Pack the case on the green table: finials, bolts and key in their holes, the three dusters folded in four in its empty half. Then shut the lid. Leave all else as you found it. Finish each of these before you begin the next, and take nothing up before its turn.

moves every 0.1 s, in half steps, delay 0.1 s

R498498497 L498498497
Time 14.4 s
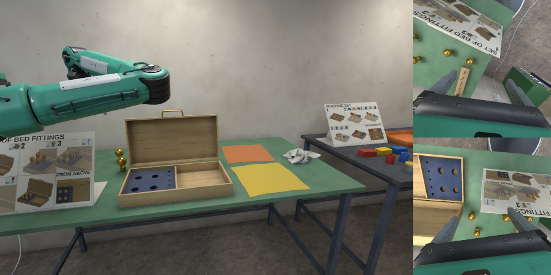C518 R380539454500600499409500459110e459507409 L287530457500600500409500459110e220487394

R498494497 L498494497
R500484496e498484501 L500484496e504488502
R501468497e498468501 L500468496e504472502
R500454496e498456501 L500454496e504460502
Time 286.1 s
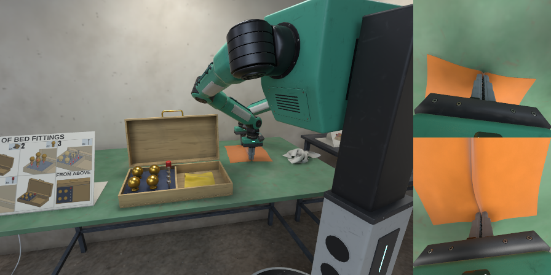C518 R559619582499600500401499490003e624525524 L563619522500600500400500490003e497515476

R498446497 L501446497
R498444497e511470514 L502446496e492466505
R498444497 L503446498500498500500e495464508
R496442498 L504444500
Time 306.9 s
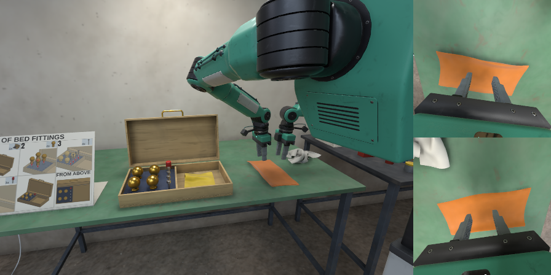C518 R590604487490599499517501401046e681512480 L567604483510599502483500599045e498502433

R502530499 L496530498e509520499
R503536498 L493536497e513522501
R503538498 L495538496
R502540496 L495542496
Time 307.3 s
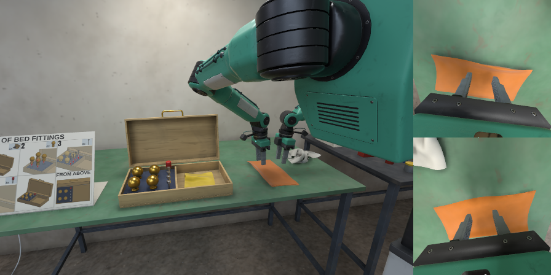C518 R591611488490599499517501401046e680516479 L566611483510599501483500599045e500506433

R501540497 L496540498
R501538497500500500500 L496538498
R501534497 L499532498
R501526497e488510500 L499526498
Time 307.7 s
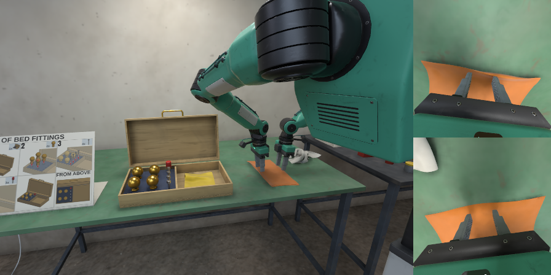C518 R591619487490599499517500401046e679520479 L566619483510599501483500599045e502513432

R501518497 L501518497
L498510497
R499506498500500500497
R499506498500500500490
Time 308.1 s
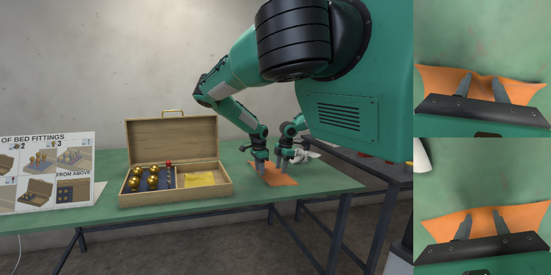C518 R591622487490599498517500401045e678520479 L566623483510599502483500599045e502515432

hold
R502506499502500499509
hold
hold
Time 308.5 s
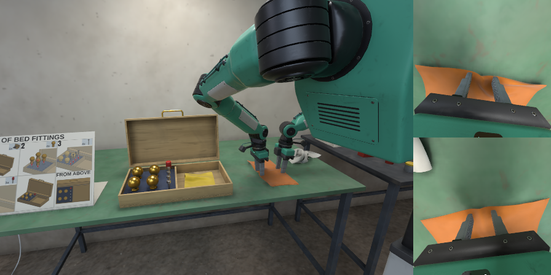C518 R591622488490599498517500401045e677520479 L566623483510599502483500599045e502515432

R501506497501500502500
R501504497
L500502500
hold
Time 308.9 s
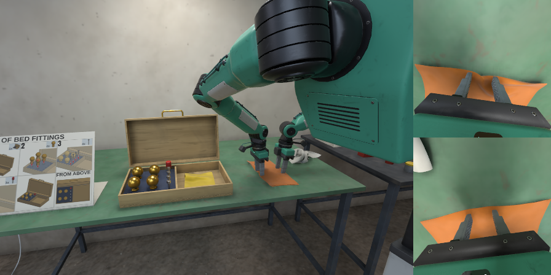C518 R591622488489599498517500401045e678520479 L566623483510599502483500599045e503515432

hold
hold
R501504497500500500490 L499502498500500500490
R501504497500500500490 L499502498500500500490
R501504497502500499490 L499502498503500501490
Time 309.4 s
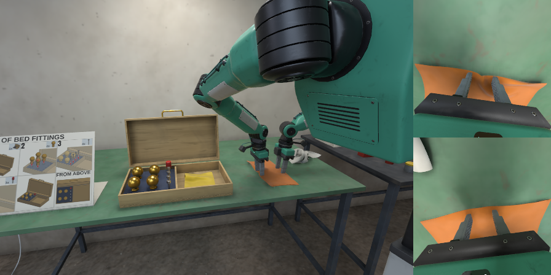C518 R591622487489599498517500401035e678521479 L566623483510599501483501599035e503515432

R501504497502500499490 L499502498503500501490
R502504499502500499490 L499502498500500500490
R502504499500500500490 L499502498500500500490
R502504499500500500491 L499502498500500500490
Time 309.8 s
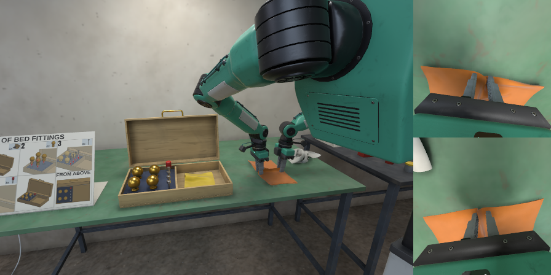C518 R591622487490599498517500401016e677521479 L566623483510599501483501599016e503515432

R502504499500500500492 L499502498502500499492
L499502498502500499493
hold
L499502498500500500495
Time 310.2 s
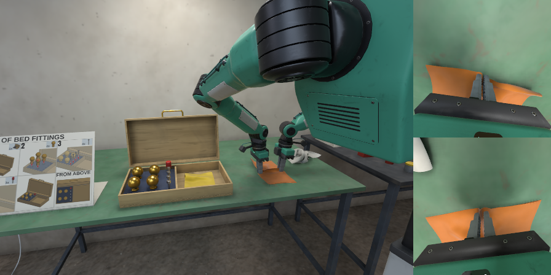C518 R591622487490599498517500402008e678520479 L566623483511599502483500599004e503515431

hold
hold
hold
hold
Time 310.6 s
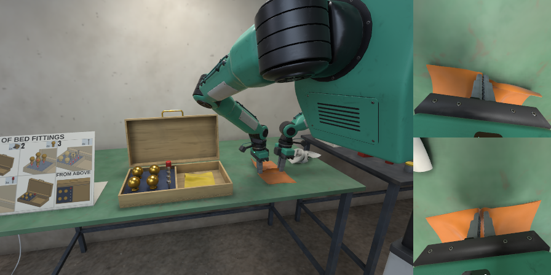C518 R591622487489599498517500402008e678520479 L566623483511599502483500599002e503515431

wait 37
L497498499
L497494499
hold
L499496498501500502500
hold
